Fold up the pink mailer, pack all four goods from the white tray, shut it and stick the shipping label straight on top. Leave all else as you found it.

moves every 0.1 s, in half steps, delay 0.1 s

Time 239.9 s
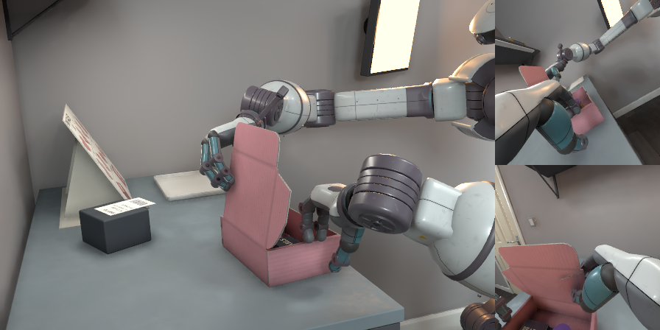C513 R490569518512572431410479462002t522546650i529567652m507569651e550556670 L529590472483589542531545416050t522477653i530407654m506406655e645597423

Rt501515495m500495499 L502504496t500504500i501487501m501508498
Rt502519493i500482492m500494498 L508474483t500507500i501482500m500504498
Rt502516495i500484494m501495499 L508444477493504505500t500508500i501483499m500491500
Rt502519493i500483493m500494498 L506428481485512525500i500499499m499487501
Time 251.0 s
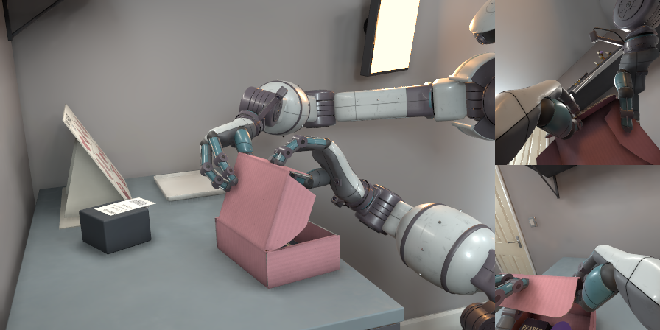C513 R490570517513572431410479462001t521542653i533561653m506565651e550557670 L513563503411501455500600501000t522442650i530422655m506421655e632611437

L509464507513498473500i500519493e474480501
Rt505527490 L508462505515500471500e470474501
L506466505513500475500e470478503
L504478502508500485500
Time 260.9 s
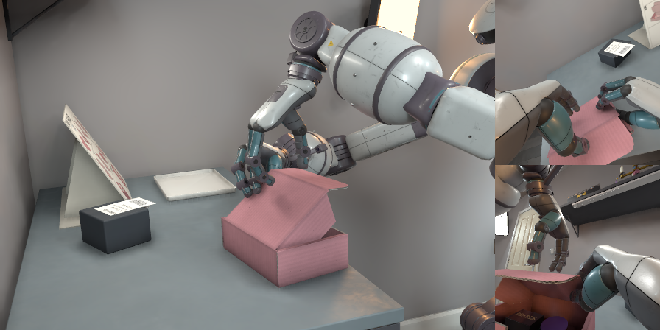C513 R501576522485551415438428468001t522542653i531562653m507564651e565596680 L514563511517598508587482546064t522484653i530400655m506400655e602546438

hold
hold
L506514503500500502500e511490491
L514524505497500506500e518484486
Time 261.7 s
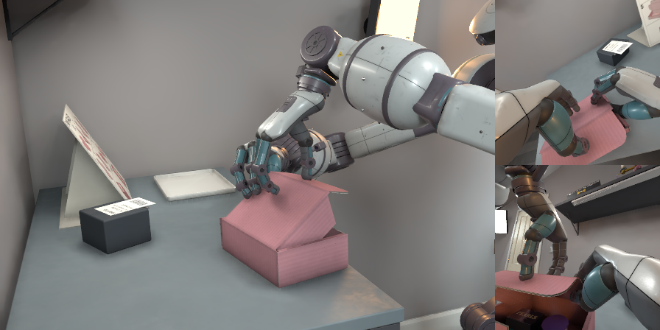C513 R501577522487553416436431466001t522541653i530561653m507564651e564594680 L517570513510599505588489546064t522484653i530400655m506400655e605543435

R494490499503500492500e488462503 L487532493495500510500
R494488499505500492500t500527490i499489495 L483532490497500506500
L487534491500500502500t499499500
L493536493500500498500
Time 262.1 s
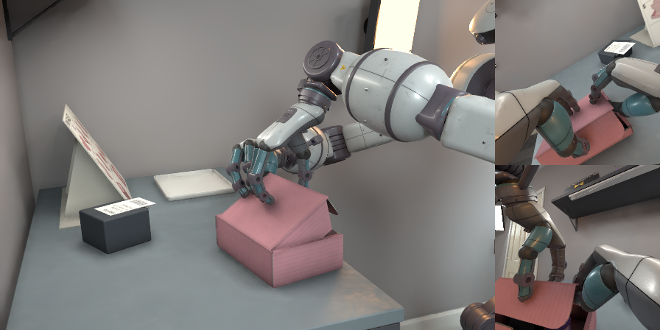C513 R499576521489556418432435465002t519540653i530558652m507565651e561588680 L514575511504600503589495546067t522487653i530400654m506400655e607546434

Rt504529489i498492496 L496526496500500496500t499497500i500501500
Lt499492500i500503500m500500501
Lt500490500i500504500m500500501
Rt507530489i500494497m500490494
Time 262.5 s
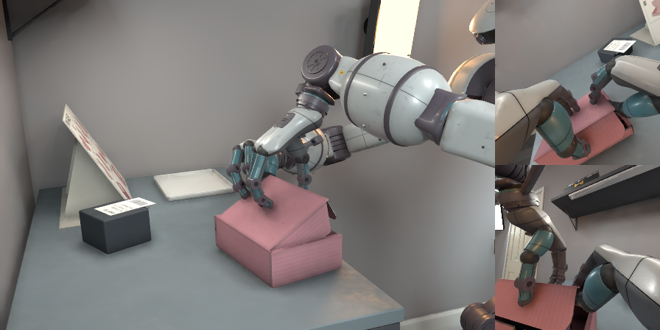C513 R500576521489556418432435465002t517539653i529557651m507564651e561588680 L513576511505600502589495546068t522490653i530400654m506401653e606547434

hold
hold
hold
hold
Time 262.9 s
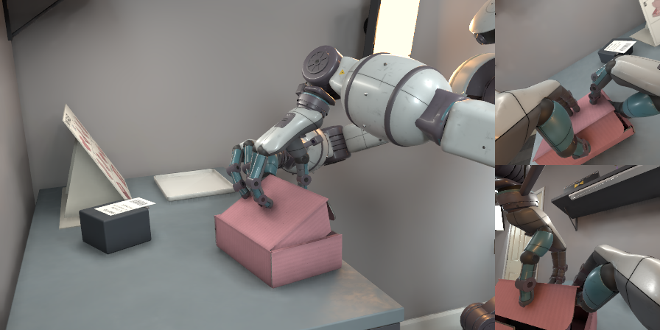C513 R500576521489556418432435465002t517539653i529557651m508564651e561588680 L513576511504600502589495546067t522488653i530401655m506402653e607547434

L494524495
Rt508531488i500495497 L491526493
L491528493
Rt509531489 L491528491
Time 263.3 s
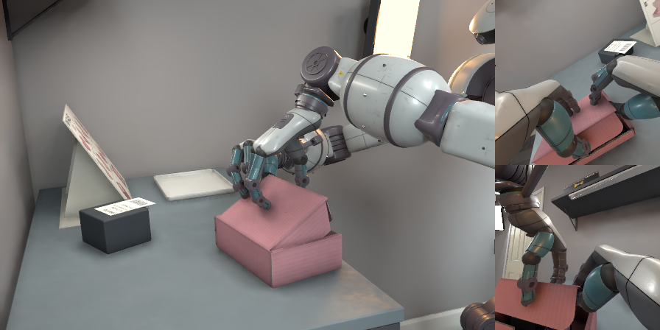C513 R499576521489556418432435465002t517539653i529558651m508564651e561588680 L512577510504600503589495546066t522488653i530403654m506401654e606547434

L495526493t499491499i500502500m500501500
Rt510530489 Lt500490499
Lt500489500i500503500
Ri500494498 Lt500492500i500502500
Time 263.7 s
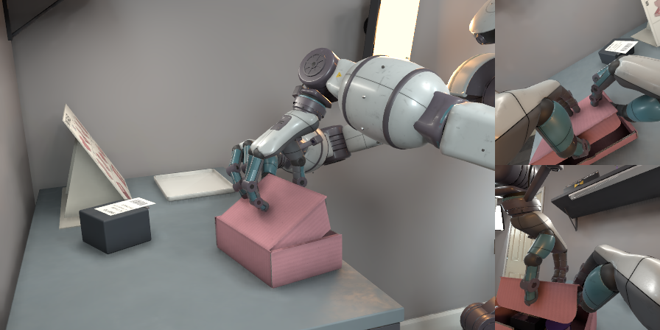C513 R499576521489556418432435465002t518539653i529558651m508564651e561588680 L511577510504600503589496546064t522486653i530403654m506402653e606548434

Rt510531489 Lt500494500i500500501m500500501
Lt500496500m500499501
Lt500497500i500499500
R498502500500500500500t511531488
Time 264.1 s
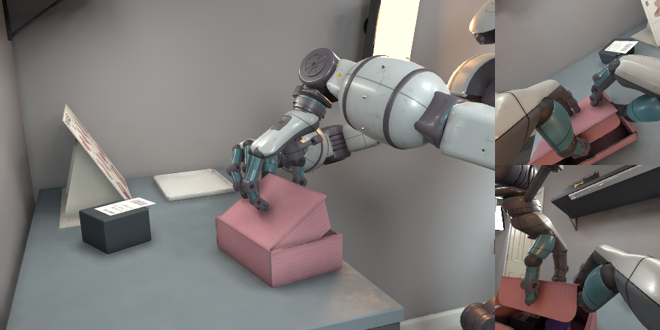C513 R500576521490556418432435465001t518539653i530558652m508563651e561587680 L511577510503600502589496546064t522486653i530403655m506402653e606548434

hold
hold
hold
hold
R498502498500500500500
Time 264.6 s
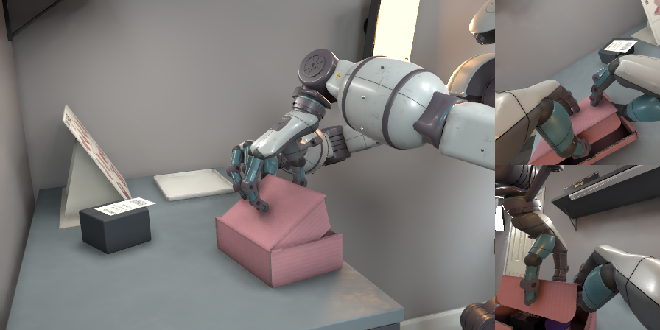C513 R499577521489555417433435465001t519539653i530558652m508563651e561588680 L511578510504600502589496546065t522487653i530402654m507401653e606548434

hold
hold
Rt512531488i499495497
R498502498500500500500
hold
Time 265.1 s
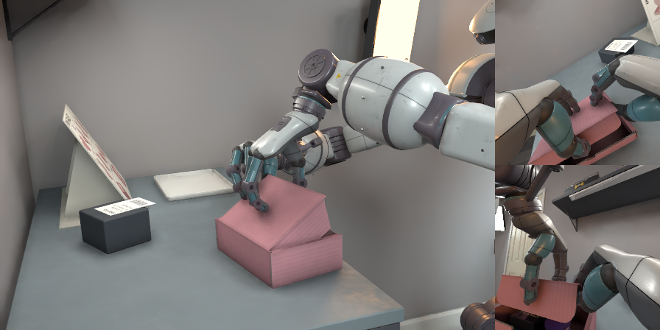C513 R499577521489555417433434465001t519539653i529558652m508563650e562589680 L511578510504600502589496546066t522488653i530402654m506401653e606548434

hold
hold
hold
Rt506516495i500497499m499495497 L502514498t500493500i500502500m499501501
Rt500499500i500499500m500499500 L504510498t500492500i500503500
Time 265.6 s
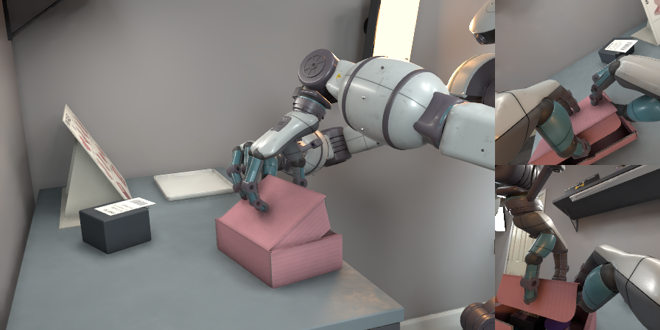C513 R499577521489555417434434465001t519540653i528559651m508564650e562589680 L511578510504600502589496546066t522487653i530401654m507400653e606548434

Ri500501500m500501500 L504504500
R498500504 L504502500t500492500i500504500m500503501
R493488531503500494500t501501500i500502500m500502500 L504502498
R486474563t501500499i500502500m500502500
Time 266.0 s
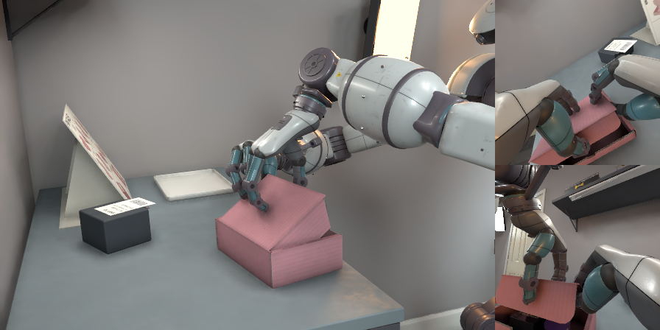C513 R499577522490555417433434465006t518536653i528560652m507565651e562589680 L512577510505600502589495546065t522485653i530401654m506398654e606548434

R483466583t501497499i500506500m501506500
R487470585t502496499i500516502m500512502 L502506500t499495500i500503500m499504500
R486476581502502500500t502496500i501518502m499513503
R478480578504504504500t502499500i501514502m498511503 L502506500500500498500
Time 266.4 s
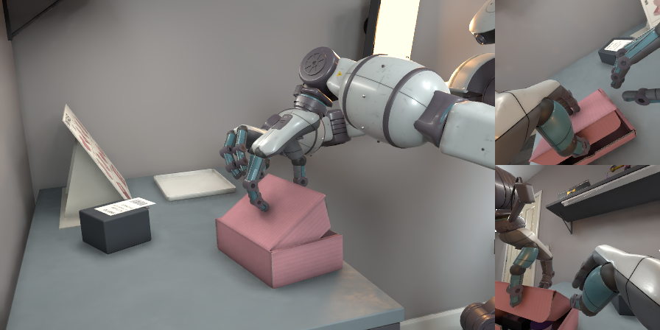C513 R496570539490556418432435465019t520533653i528570652m508573652e565576694 L512577510505600502589495546066t522485653i530401654m506398655e606548434

R461492566509506511500t501501501i501508502 L505516507495498508500
R444504555513510515500m499503501 L511526513490498517500t500493500
R435512544514514520500 L513530515490498517500
R430518539516514522500 L515532514495500512500
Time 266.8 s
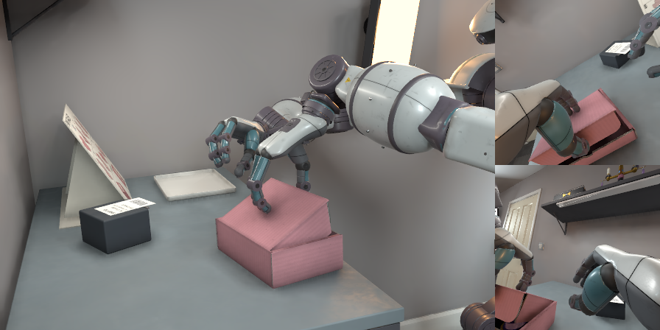C513 R487569552480560422436432464028t521533653i530582655m506581654e569567703 L513580511495600497588505547066t521486654i530401654m505397655e607549434

R428520539516514522500e498508496 L515528514502500496500
R428520537514516522500e497516492 L515528510512500479500i500504500
R430522537514516522500e497524490 L509528507515500471500t501490499i500506500m501507499
R430524533516516522500e496532483 L504528502515500473500t500493499
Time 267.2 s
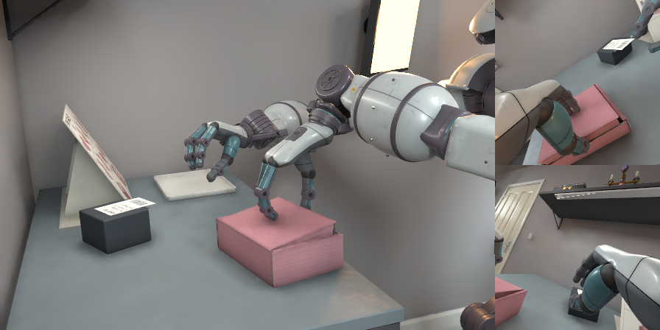C513 R470573561462563432444426463028t521533654i530582655m506581654e569569702 L517584514499600500588501547060t522482654i530403654m505399654e607552433

R430526517516516522500e491546471 L500518502510500483500t499504500i500497500m500499500
R432534499514514522500e484560456 Li500495500
R449532489511510515500 Li500495500
Li500496500
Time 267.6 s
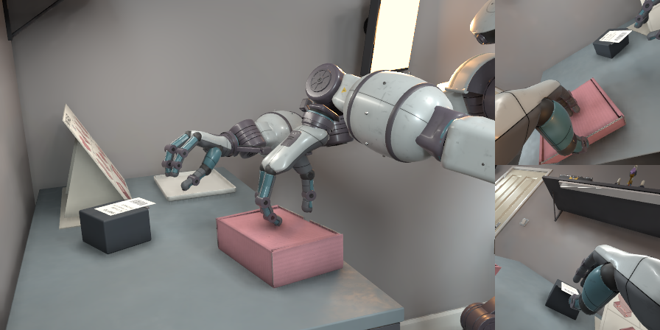C513 R456579564446562443452422460028t521533654i530582655m506581654e567577696 L517586514507600505588491547061t521482653i530402654m506401654e606553434

R494502497 Li500495501
R500502500500502500500
Li500494501m500499501
R498504498
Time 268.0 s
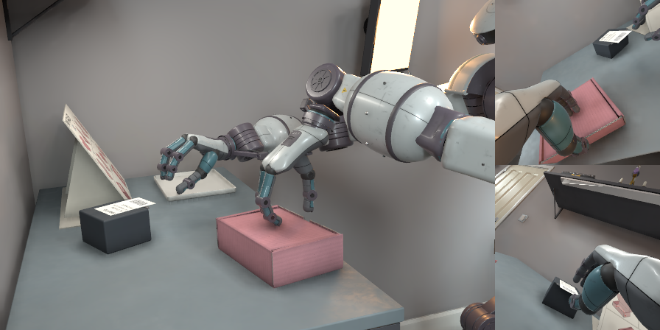C513 R454579564444562445452422460028t521533654i530582655m506581654e566580694 L517586514507600505588491547062t521484653i529401654m506400654e606553434

R496502500 L496502500500500500500i501494501
R496502500
L498504498
hold
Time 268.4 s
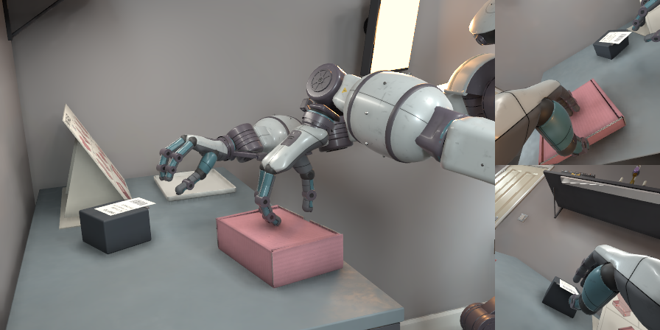C513 R454580564444562445452422460028t521533654i530582655m506581654e566580694 L517586514506600505588492547064t521484653i530399655m506400655e607553434

hold
R489512493504502504500 L498508500500500496500i500498500
R477520486505504507500 L498512498501502494500
R481518486 L498514498501502494500i500499500
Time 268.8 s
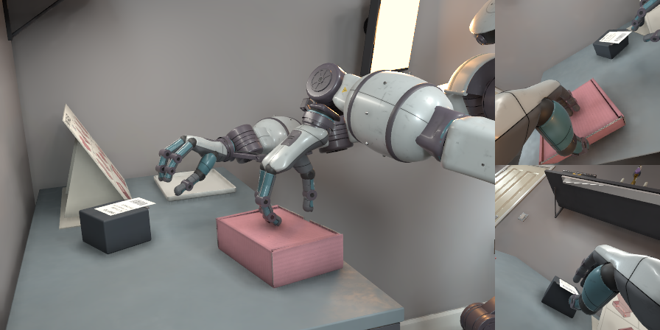C513 R452581563442562447453421459028t521533654i530582655m506581654e566581693 L517586515507600505588491547065t521484653i530398655m506400655e607553434

R490508495502502502500
Li500499500
Lm500500499
R496502498t500502500i500499500 L500510498t500498500i500501500m500503499
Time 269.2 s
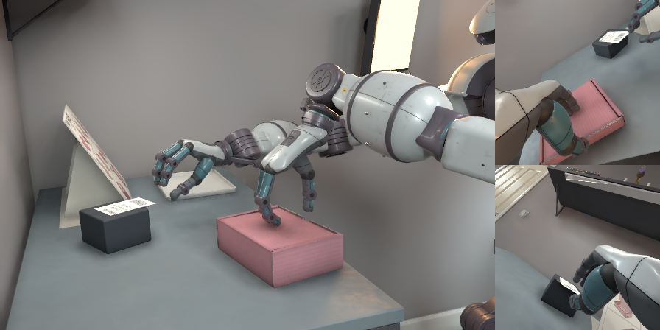C513 R451582562441562448454421459028t521533654i530582655m506581654e565584690 L517586514507600505588491546064t521484653i530398655m506400655e607553434

R483508486 L505492492t500495500i500505500m500505500
R468514477 L508470485
R461516470 L508446479t500496500i499505500m500505500
R461512468 L510440479t500496500i500505500m500505500e511468491
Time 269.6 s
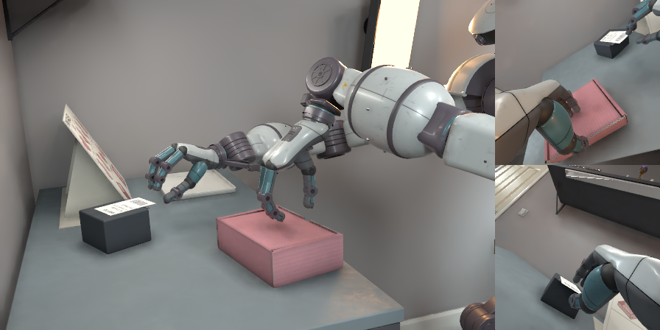C513 R446584558441562448454421459026t521535654i530581655m506581654e563584686 L518582512509599505588490546056t521480653i530402655m506404655e607552433

R465508470 L509460487i500505500m500505500
R470502475 L503484494t500496500i500505500m500505500
R482502484 Lt500496500i500505500m500505500
Lt500496500i500505500m500505500
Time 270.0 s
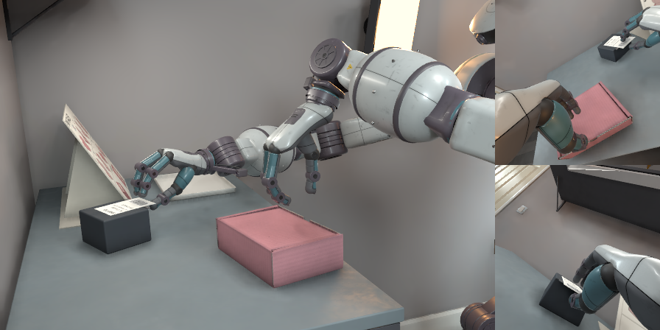C513 R440585553441562448454421459026t521535654i530581655m506581654e558583678 L520575510509599505588489546048t521477654i530407655m506410655e609547432

R500500500 Lt500495500i500505500m500505500
Lt500495500i500505500m500505500
Lt500495500i500505500m500505500
Lt500495500i500505500m500505500
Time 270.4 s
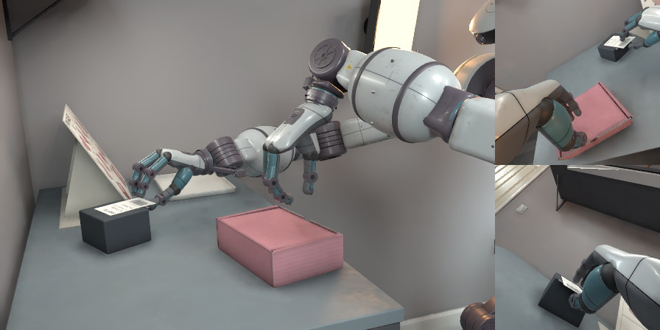C513 R439585552441562448454421459026t521535654i530581655m506581654e558583677 L519575510509599505588489546035t521471654i530414655m506417654e609547432

Lt500495500i500505500m500505500
R502500500 Lt500495500i500505500m500505500
Lt500495500i500505500m500505500
Lt500494500i500505500m500505500
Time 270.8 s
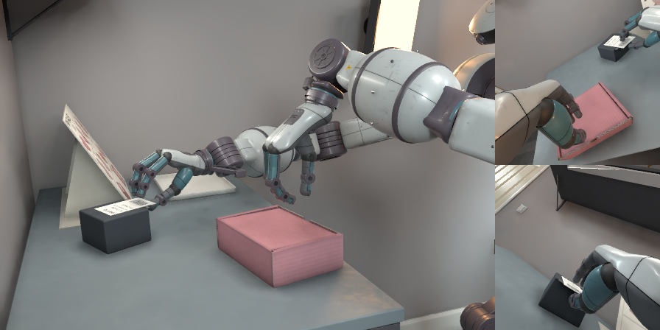C513 R439585552441562448454421459026t521535654i530581655m506581654e558583677 L519575510510599505588489546023t522465654i530420655m506423655e609547432

Lt500494500i500505500m500505500
Lt500494500i500505500m500505500
Lt500494500i500505500m500505500
Rt500503500i500497500m500499501 Lt500494500i500505500m500505500
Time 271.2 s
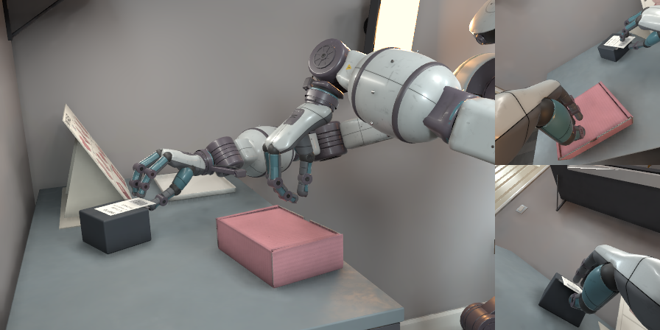C513 R439585552441562448454421459026t521535654i530581655m506581654e558584677 L519575510510599505588489546010t522458654i530426655m506429655e609547432

Rt500506500i500494500m500496501 Lt500494500i500505500m500505500
Ri500494500m500495500 Lt500494500i500506500m500505500
Rt500506500i500494500m500494500 Lt500494500i500506500
Rt500505500i500494500m500494500 Lt500496499i500503499m500502499
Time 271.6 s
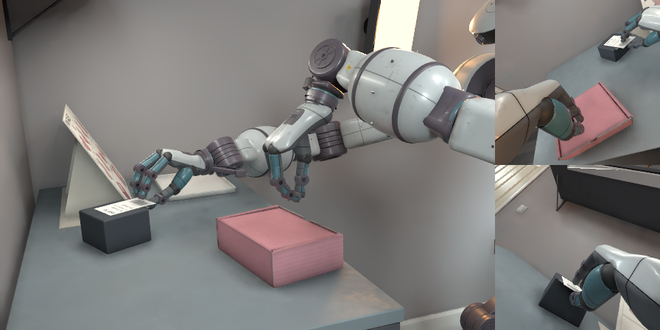C513 R439585552441562448454421459016t521540654i530575655m506578655e558584677 L519575510510599505588489546000t522451654i530432655m506435655e609547432

Rt500505500i500494500m500495500 Lt500494498i500504498m500502499
Rt500505500i500493500m500494500 Lt500493497i500505498
Rt500505500i500493500m500494500 Lt500496499i500504499
Rt500506500i500496500m500494500
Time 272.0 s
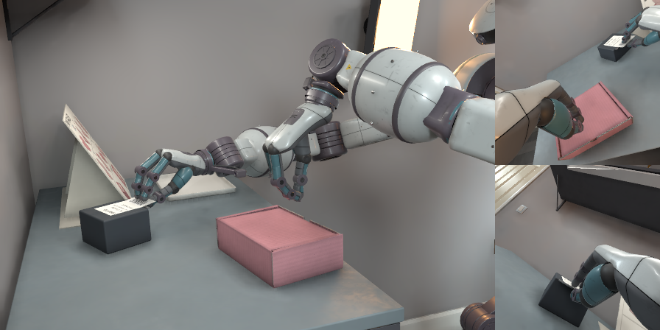C513 R439585552441562448454421459004t521545654i530569656m506571655e558584677 L519575510510599505588489546000t521448653i530434655m506437654e609547432

Rt500502499i500496499m500499499
Rt501507498i500494498m500499499 Lt500497499i499503499
Rt501511496i500491496m500498498
R500498500t501514495i500490496m500497498 L500500498500502500500
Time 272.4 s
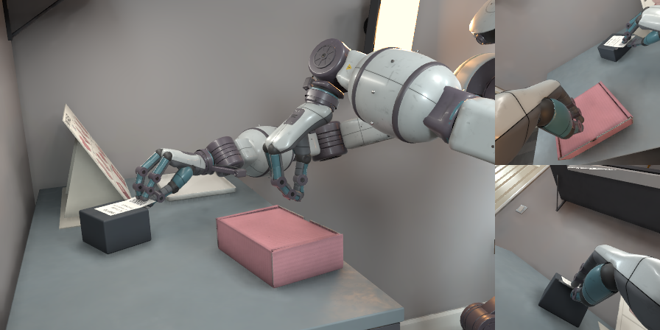C513 R439585552441561448454421459001t521546654i530567656m506568654e558584677 L519575510509599505588489546000t521449653i530434655m506437654e609547432

R504480502 L495500489500516504500i500503499
R507460507t501511496i499489496 L490502481501530506500
R515442512 L490502477501536508500
R517436514m500497499 L492500477501536508500
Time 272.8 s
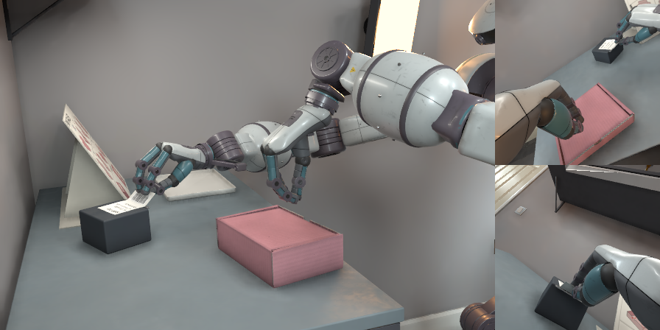C513 R440580553441561448454421459000t521550652i530566655m506568654e558581678 L518575507507600504594492533000t521449653i530434655m506437654e612549430

R515436514 L490500479503536508500
R513440513 L488504477503536508500i500502499
R513440513e501446526 L488504477503536508500e539508476
R513444511 L488502477501536508500
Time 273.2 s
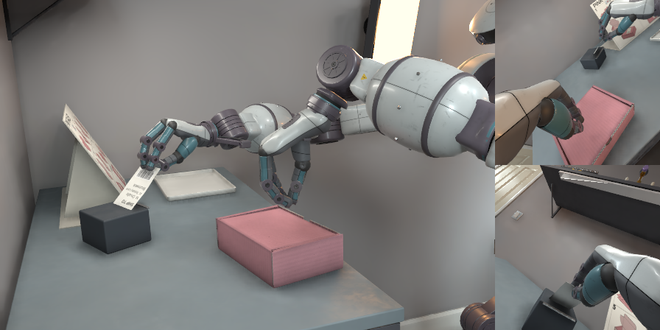C513 R443566556441562448454421459000t521550652i530565655m505568654e558572683 L515575502502600504600497507000t521449653i530434655m506437654e620552425

R509466509 L490500477501536510500
L490502479503536508500i500503499
L488504477503536508500
L486504476503536508500
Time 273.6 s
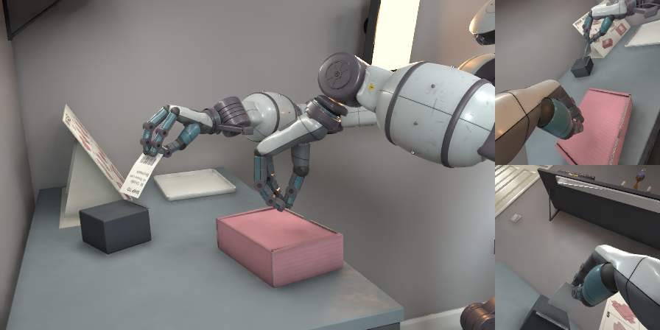C513 R445560558441562448454421459000t521550652i530565655m505568654e558565686 L513575498497600504598504480000t521449653i530434655m506437654e626554421

L488502477503536508500
L490502477501536508500
L490502477501536508500e508510497
Rm501496498 L488502477501536508500e504508498
